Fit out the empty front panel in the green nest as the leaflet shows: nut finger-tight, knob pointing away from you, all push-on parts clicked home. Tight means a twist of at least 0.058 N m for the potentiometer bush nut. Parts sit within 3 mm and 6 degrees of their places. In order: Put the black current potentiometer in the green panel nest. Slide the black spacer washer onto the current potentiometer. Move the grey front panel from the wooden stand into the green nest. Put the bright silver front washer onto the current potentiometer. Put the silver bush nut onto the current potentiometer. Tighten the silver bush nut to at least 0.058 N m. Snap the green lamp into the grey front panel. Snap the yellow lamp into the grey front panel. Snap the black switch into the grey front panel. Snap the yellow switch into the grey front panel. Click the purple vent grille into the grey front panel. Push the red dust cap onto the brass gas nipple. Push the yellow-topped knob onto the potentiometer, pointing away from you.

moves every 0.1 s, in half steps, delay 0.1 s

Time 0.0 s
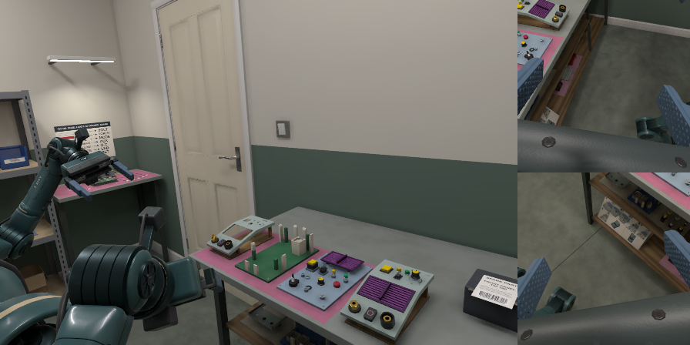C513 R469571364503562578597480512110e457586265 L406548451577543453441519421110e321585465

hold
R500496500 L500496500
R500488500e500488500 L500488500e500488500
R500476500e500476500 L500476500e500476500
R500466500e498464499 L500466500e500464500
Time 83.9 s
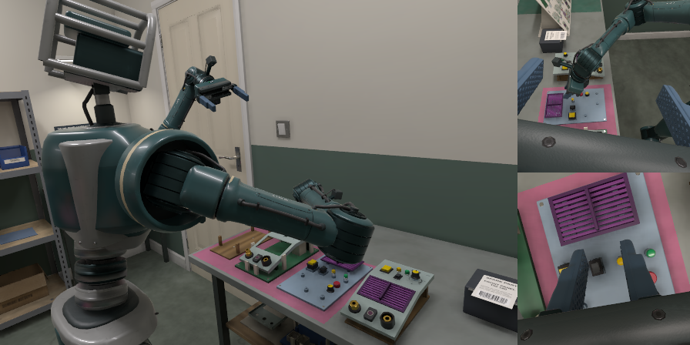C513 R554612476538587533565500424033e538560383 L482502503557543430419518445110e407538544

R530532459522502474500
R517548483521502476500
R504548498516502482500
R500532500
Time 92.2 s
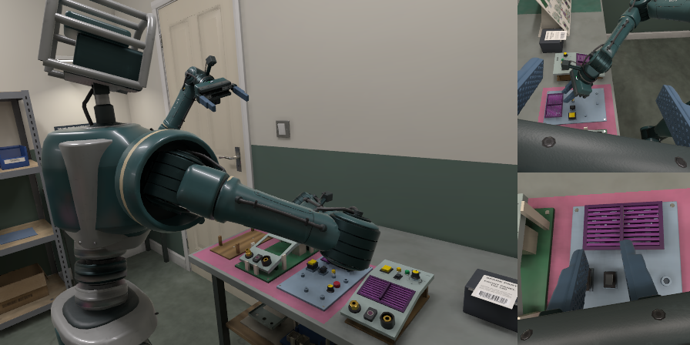C513 R551611481539575554582499442032e538559379 L482502503557543430419519445110e407538544

R519544466496524505500
R510554485497522503500
R501544496499514502500
R500524500
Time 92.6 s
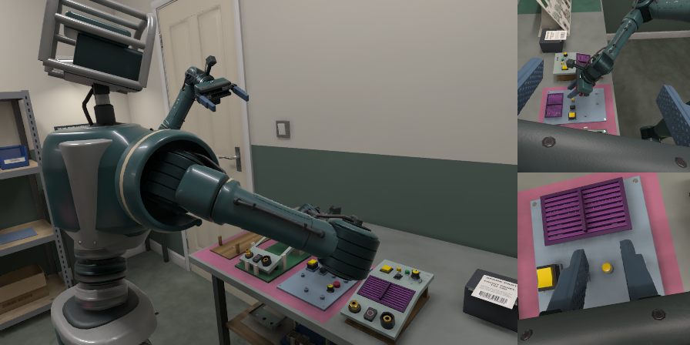C513 R554620474545577545571500429032e536562375 L482502503557543431419518445110e407538544

R500510500
hold
hold
hold
R497516503498500499489
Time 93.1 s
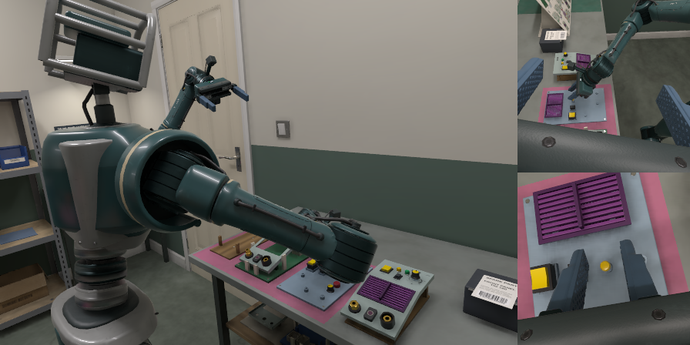C513 R554622474546577545570500429032e536563376 L482502503557543431419519445110e407538544

R495534506
R496540505
R499530502
R500516500
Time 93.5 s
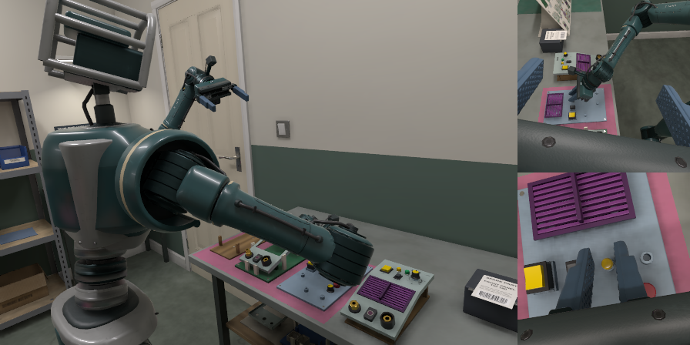C513 R553628475546577544570499429021e535566378 L482502503557543431419518445110e407538544

hold
hold
R500500500500500500479
hold
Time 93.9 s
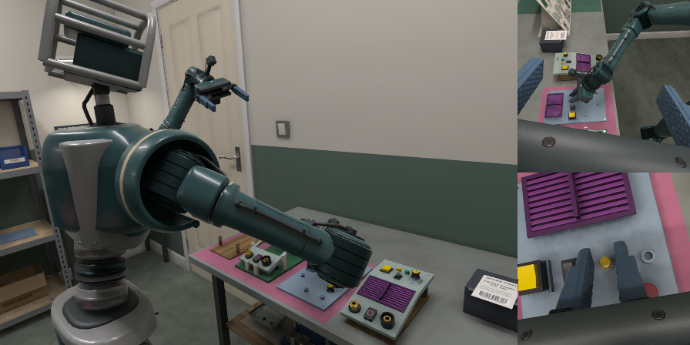C513 R553630475546577544570499429021e534567378 L482502503557543431419519445110e407538544

hold
hold
hold
hold
R500466500500496500500
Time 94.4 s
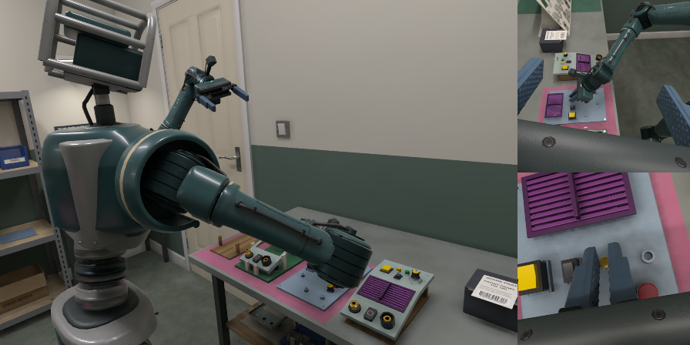C513 R553630475546577544570499429011e534567378 L482502503557543431419519445110e407538544

R499430502500492500500
R495410506499484502500
R491412513499478502500
R481430534500474500500
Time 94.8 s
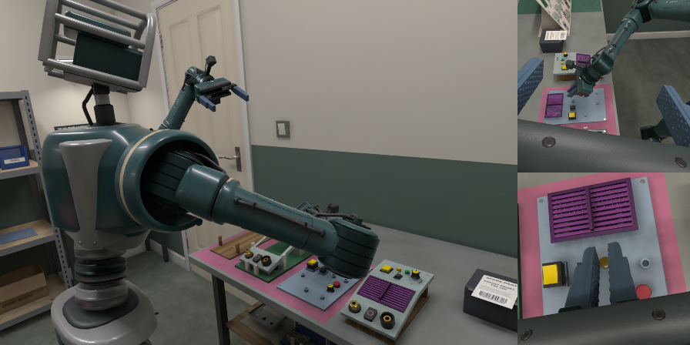C513 R553616476542577548576499435011e537561376 L482502503557543431419519445110e407538544

R469456558500472500500
R458482580500472500500
R452496593500474500500
R449502596500474500500
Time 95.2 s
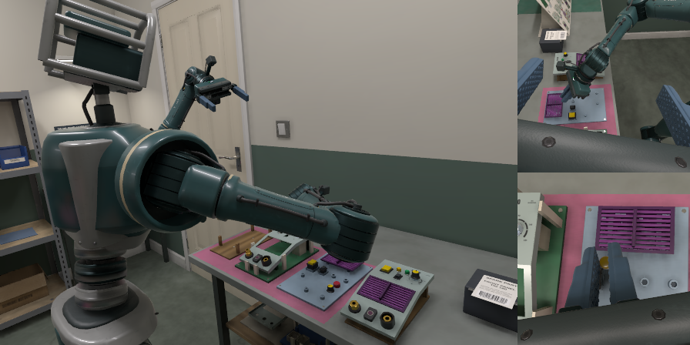C513 R546608489532577555587499451011e539558382 L482502503557543431419519445110e407538544

R449500596500474500500
R448500595500474500500
R449500596500474500500
R450502594500474500500
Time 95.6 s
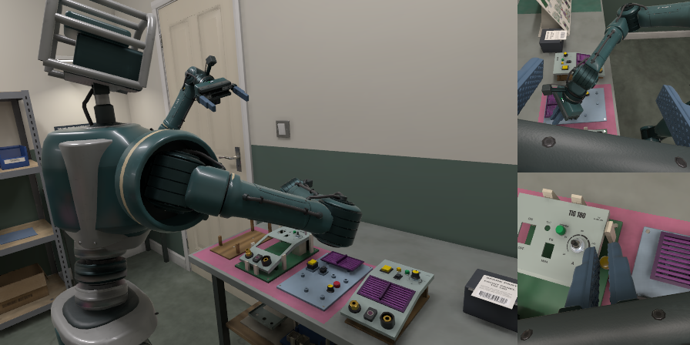C513 R535608510521578560595499468011e537560401 L482502503557544431419519445110e407538544

R451504590500474500500
R457512574501474498500
R469522555501478498500
R484524528500486500500
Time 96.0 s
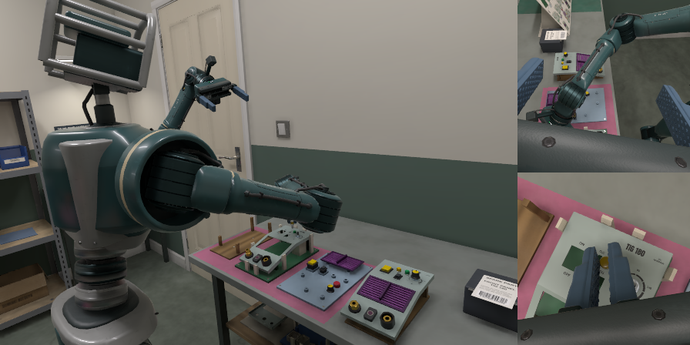C513 R526610527509578562599499487011e532559417 L482502503557544431419519445110e407538544

R495518509
R500510500
hold
hold
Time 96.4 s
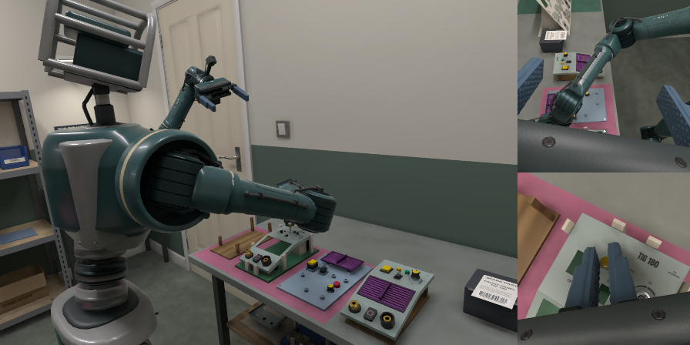C513 R525613529507578563600499491011e530561421 L482502503557543431419519445110e407538544

hold
R500500500
R498504499
R497508497
R498512499
R500512500
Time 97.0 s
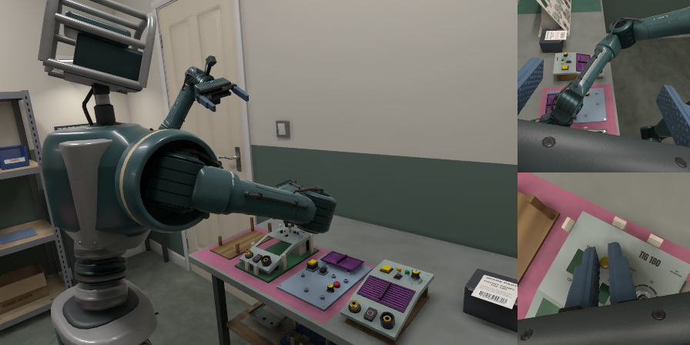C513 R524614529507578563600499491011e530561421 L482502503557543431419518445110e407538544

R500510500
R500508500
hold
hold
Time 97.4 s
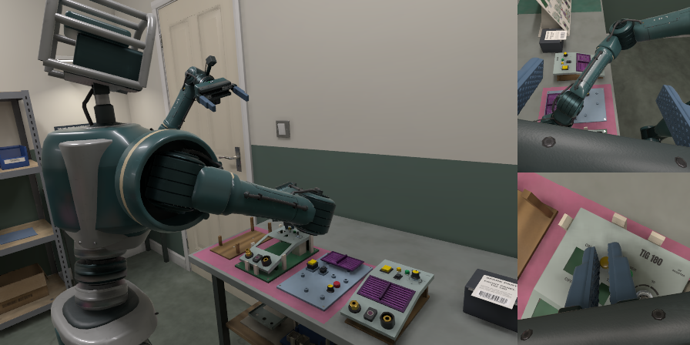C513 R524616529507578563600499491011e529562421 L482502503557543431419519445110e407538544

hold
R500506500
R501512498
R500516497
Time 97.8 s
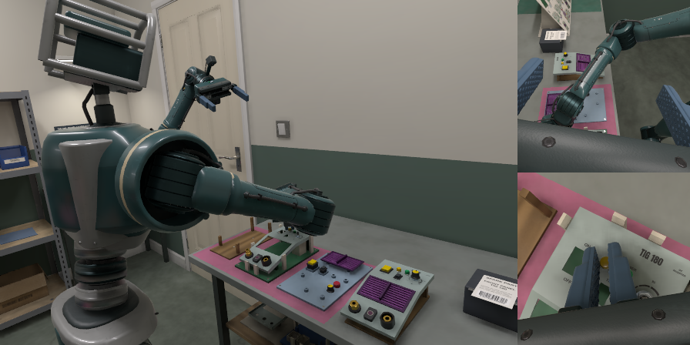C513 R524617529507578563600499491011e529562421 L482502503557543431419519445110e407538544

R500516497
R500522497
R500526497
R501528496
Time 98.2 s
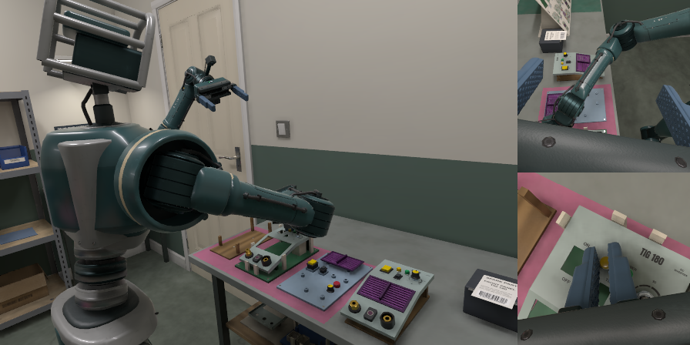C513 R524617529507576564600498491011e529563420 L482502503557544431419519445110e407538544

R500526497
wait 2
R498514499
R500502500496500502510
R500500500497500500507
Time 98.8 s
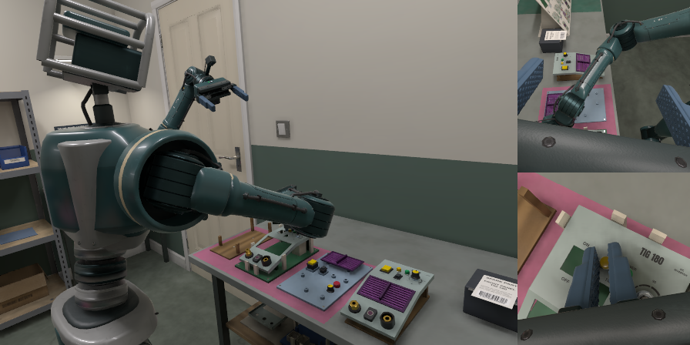C513 R524618529507576564600499491011e529563420 L482502503557544431419519445110e406538544

hold
hold
R501494498500500500514
R505474491500506500500
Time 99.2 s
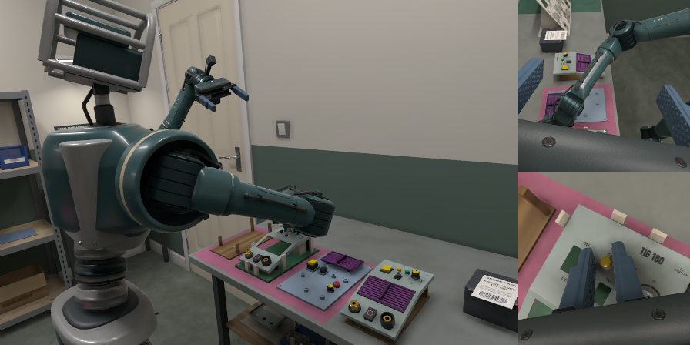C513 R524618529507577563600498491018e529563421 L482502503557543431419519445110e407538544

R511454478503514500500
R524462447503522500500
R538484419504528501500
R544500406506530500500
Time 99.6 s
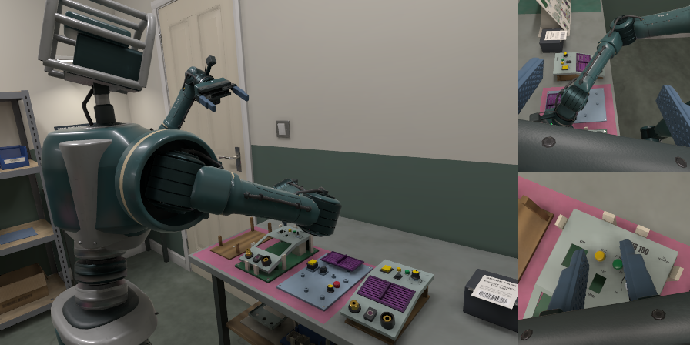C513 R527611524513576563598499482032e532561415 L482502503557543430419519445110e407538544

R545502404506528500500
R545500404504528498500
R545500404504530498500
R544500406504530498500
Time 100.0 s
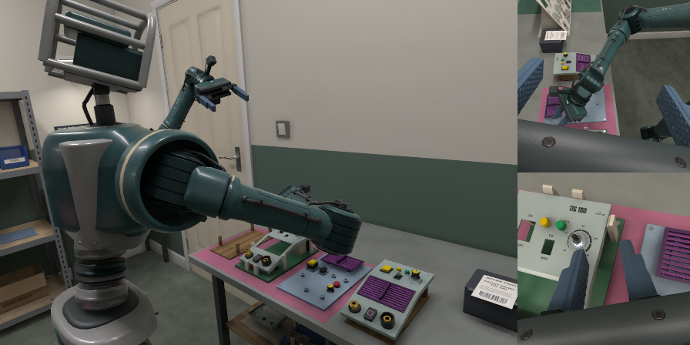C513 R536610503527574562592499462032e537563396 L482502503557543430419519445110e407538544

R543504410504528498500
R536514425504528498500
R527528444504528498500
R517542467503528497500
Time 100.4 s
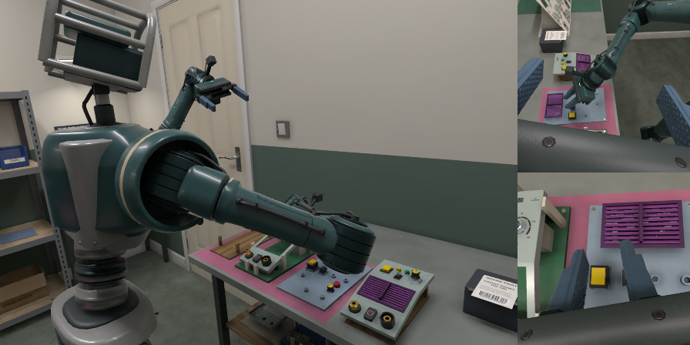C513 R544611485540571557582499443032e537563380 L482502503557543430419519445110e407538544

R509550487503526497500
R503540497501516498500
R502524501500506500500
hold
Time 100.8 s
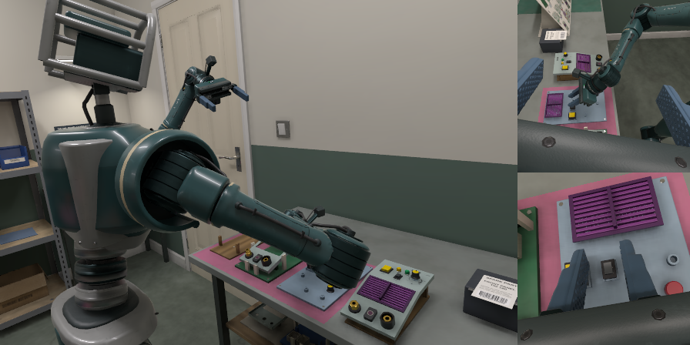C513 R547620480550570551571499430032e534568380 L482502503557543431419518445110e407538544

hold
R498500499
hold
R500504500500500500488
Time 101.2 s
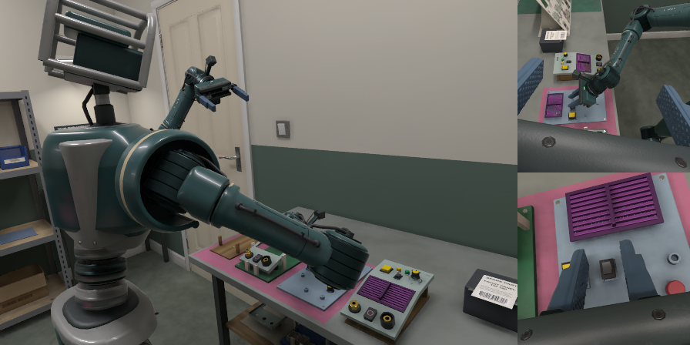C513 R547621480551570550571499430032e534569380 L482502503557543431419519445110e407538544

R497520503
R496538505500502500500
R497540503
R499532502
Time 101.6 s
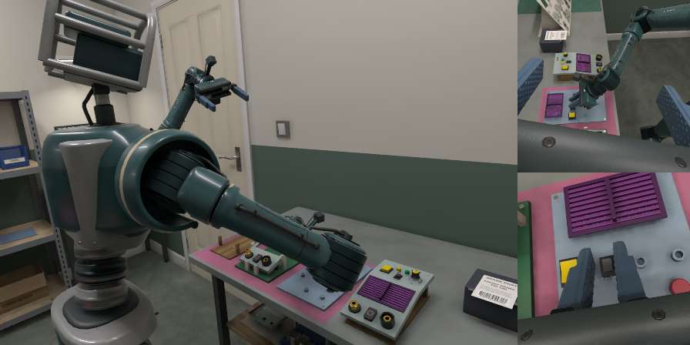C513 R547625481551570550571499429020e533571381 L482502503557543431419519445110e407538544

R500518500
hold
R500500500
R500500500502500501480
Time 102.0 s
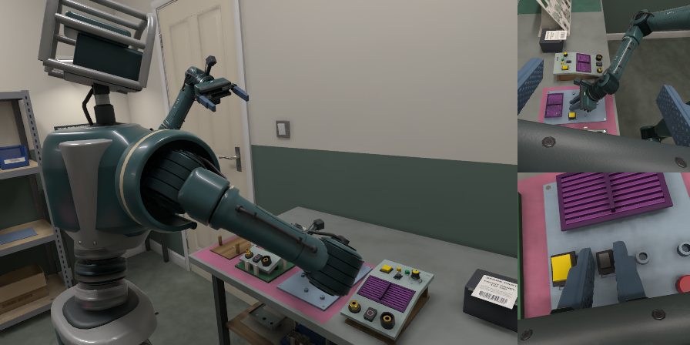C513 R546630481551570550570499429020e532573382 L482502503557543431419519445110e407538544

hold
hold
hold
hold
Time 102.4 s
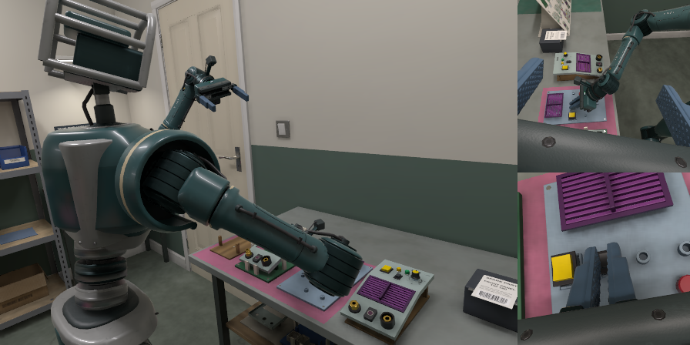C513 R546630481551570550570500429009e532573382 L482502503557543431419519445110e407538544

hold
R500466500
R500430500
R497408503
R492410509498500499500
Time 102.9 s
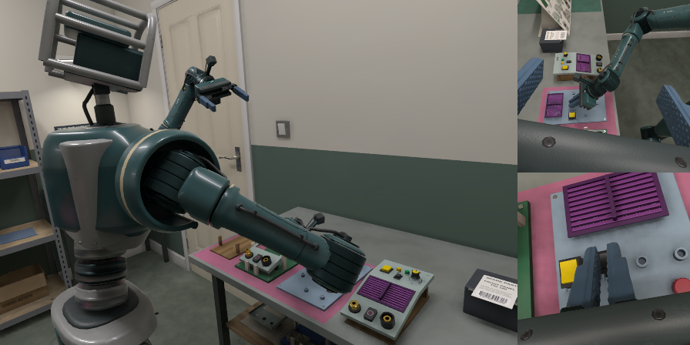C513 R546623481551570550570500429009e533570381 L483502503557543431419518445110e407538544

R482430530
R468456552
R456480573
R448494585
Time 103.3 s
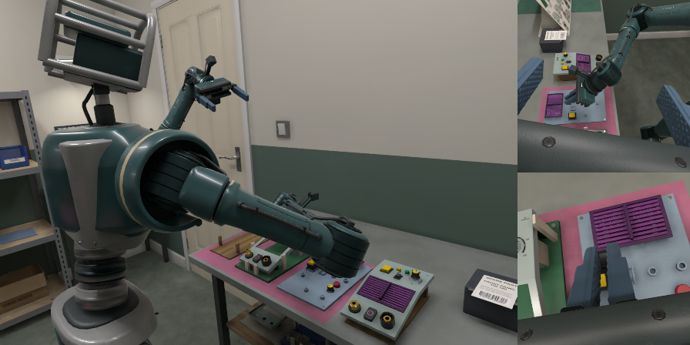C513 R543608487551570550570500429009e535566387 L482502503557543431419519445110e407538544

R444500589501500498500
R443500591
R444500589
R447502583
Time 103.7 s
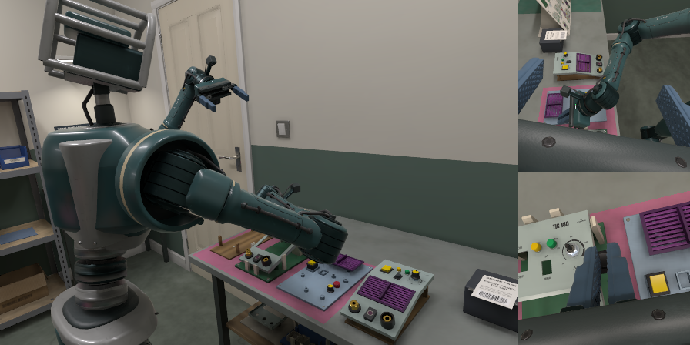C513 R532607505551570550570499429009e530570408 L482502503557544431419519445110e407538544

R457514568
R470524550
R483524525
R493518508
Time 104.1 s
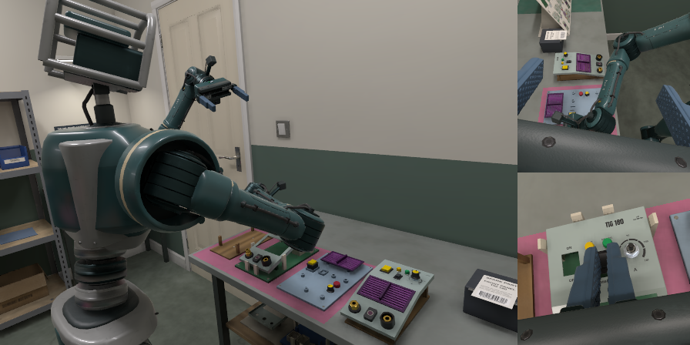C513 R523610520552570550570499429009e522572423 L482502503557544431419519445110e407538544

hold
R500504500
hold
hold
hold
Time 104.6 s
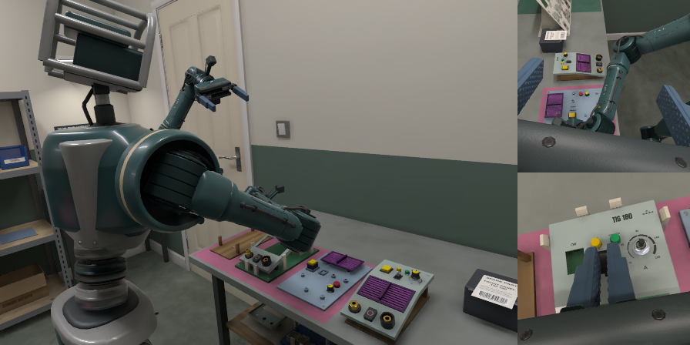C513 R522613521551569550570499429009e521573424 L482502503557543431419519445110e407538544

R500504497
R500508497
R501512498502500501500
R500512500
R500510500
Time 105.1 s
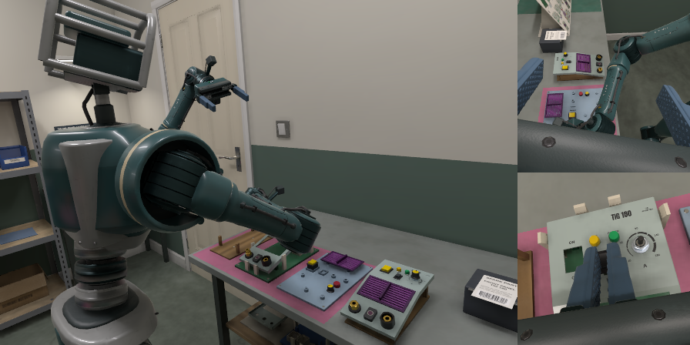C513 R522614521551569551570500429009e521573423 L482502503557543431419519445110e407538544

R500510500
R500510500
R500510500
R500510500
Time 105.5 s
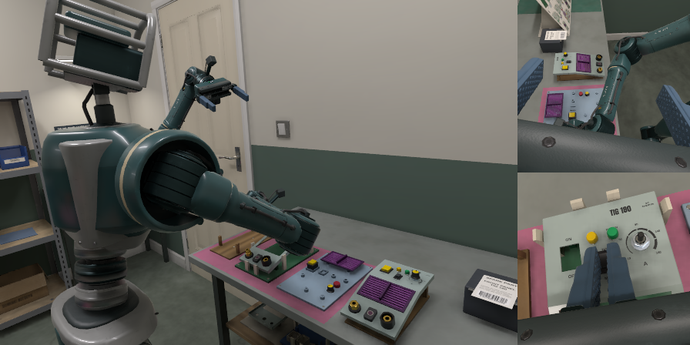C513 R522616521551569551570500429009e520574423 L482502503557543431419519445110e407538544

R500510500
R500512500
R498514499
R498518499
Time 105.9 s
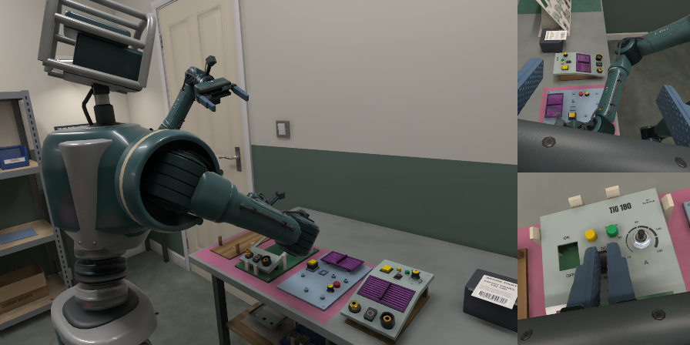C513 R522618521551569551570500429009e520575423 L482502503557543431419519445110e407538544

R498522499
R498526499
R500528497
R500530497
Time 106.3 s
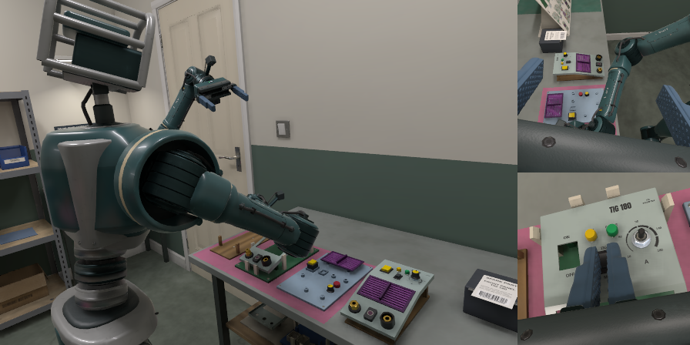C513 R522618521552568552570500429009e520575423 L482502503557544431419519445110e407538544

hold
hold
R498516499
R500504500495500503510
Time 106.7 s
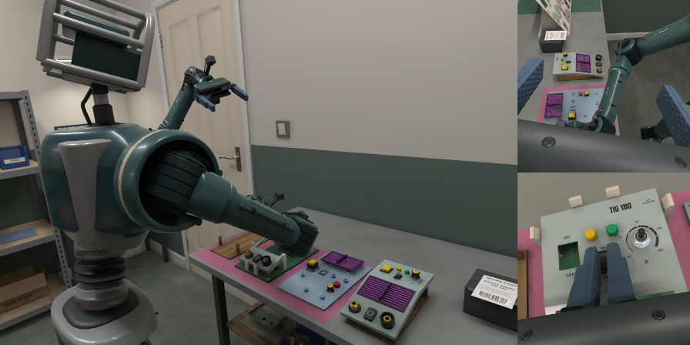C513 R522618521552567552570501429009e520576422 L482502503557544431419519445110e406538544

R500502500495500503507
hold
hold
R501496498500500500521
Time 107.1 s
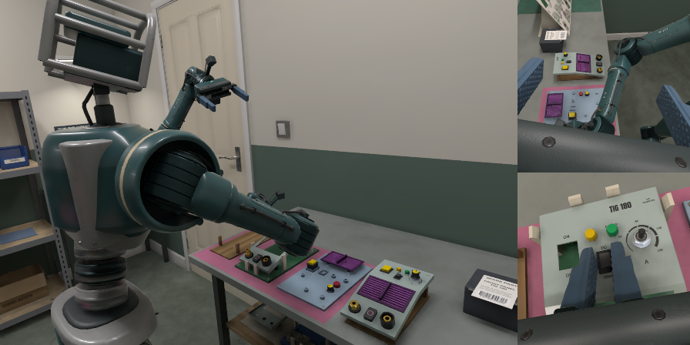C513 R522618521551569550570500429016e520575423 L482502503557543431419519445110e407538544

R504474493
R509452484
R524458457
R537482432499500502500
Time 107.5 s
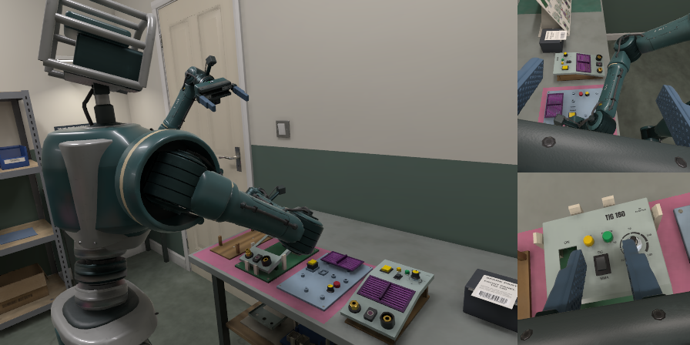C513 R523611518551569551570500429037e522573422 L482502503557543431419519445110e407538544

R546498416
R546500413
R545502414499500502500
R544504419
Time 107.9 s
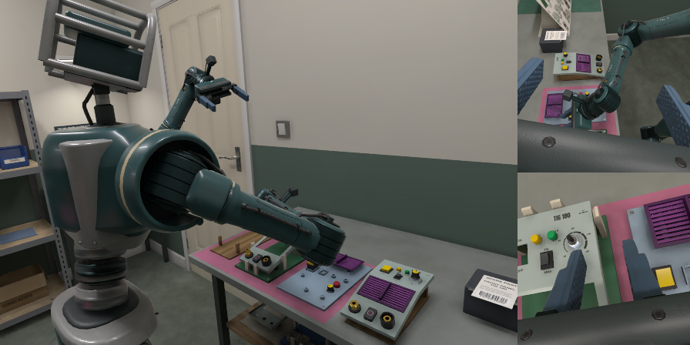C513 R532610501551570550570500429037e530571405 L482502503557543430419519445110e407538544

R539512430
R529524448
R515540471499500502500
R505546488
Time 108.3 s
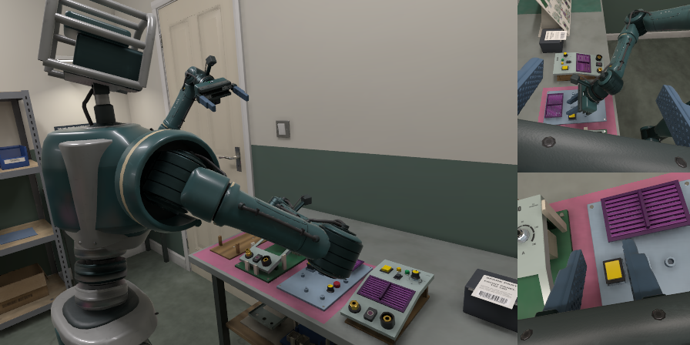C513 R539614488550571550570500429037e534569389 L482502503557543431419519445110e407538544

R501538498
R502522501
R500508500
hold
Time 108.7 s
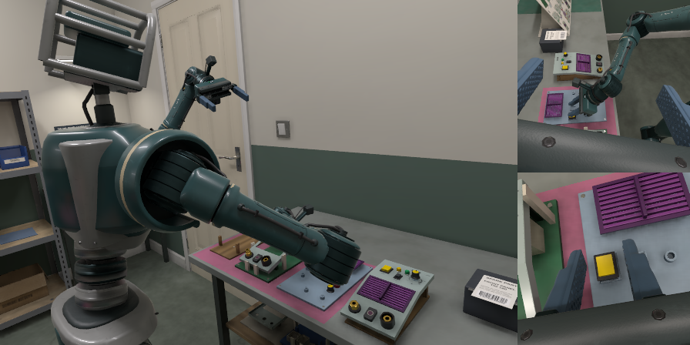C513 R539620487550571550570500429037e533571388 L482502503557543431419518445110e407538544

hold
hold
R497520503498500499492
R495538506
R495542506
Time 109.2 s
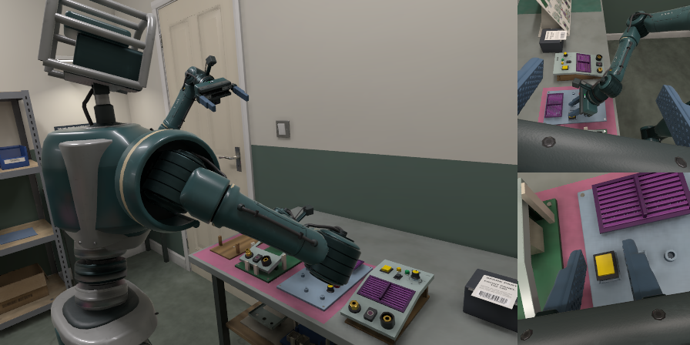C513 R539622487550571549570500429037e532572388 L482502503557543431419519445110e407538544

R499530504
R500516500
R500506500
hold
